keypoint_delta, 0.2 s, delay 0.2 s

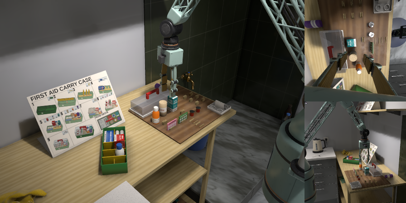R 84 681 1230, -2 100 -2, 51 -1 -86, 69. Camera 847, 0 52 85, 100 0 0

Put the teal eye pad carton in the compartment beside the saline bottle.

R527518545488498493519500516
